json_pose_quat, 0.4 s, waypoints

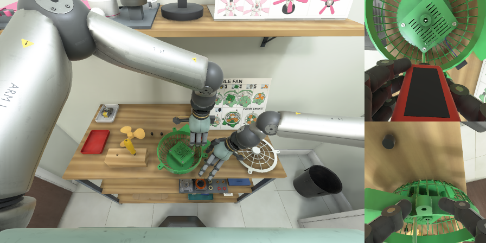R 427 -117 98, 13 46 -88, -97 26 0, 31, tips 0 -25 145, 23 100 131, 0 23 146, -23 99 132. L 466 -61 197, 2 2 -100, 100 0 2, 36, tips 0 25 144, 23 -25 147, 0 -28 146, -23 -24 146. Base. Head 0 50. Camera 132 -2 700, 64 0 -77, 0 -100 0
{"right": {"position": [0.427, -0.117, 0.098], "rotation": [0.195, -0.590, 0.769, 0.149], "gripper": 0.031, "thumb": [0.000, -0.025, 0.145], "index": [0.023, 0.100, 0.131], "middle": [0.000, 0.023, 0.146], "ring": [-0.023, 0.099, 0.132]}, "left": {"position": [0.466, -0.061, 0.197], "rotation": [0.000, 0.707, 0.707, 0.014], "gripper": 0.036, "thumb": [0.000, 0.025, 0.144], "index": [0.023, -0.025, 0.147], "middle": [0.000, -0.028, 0.146], "ring": [-0.023, -0.024, 0.146]}, "base": [0.000, 0.000, 0.000], "head": [0.001, 0.874]}

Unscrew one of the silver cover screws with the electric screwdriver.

{"right": {"position": [0.428, -0.117, 0.095], "rotation": [0.196, -0.589, 0.770, 0.149], "thumb": [0.000, -0.026, 0.145], "index": [0.023, 0.104, 0.128], "middle": [0.000, 0.024, 0.147], "ring": [-0.023, 0.103, 0.128]}, "left": {"position": [0.466, -0.062, 0.198], "gripper": 0.021, "thumb": [0.000, -0.018, 0.118], "index": [0.023, 0.005, 0.135], "middle": [0.000, -0.016, 0.144], "ring": [-0.023, 0.004, 0.134]}}
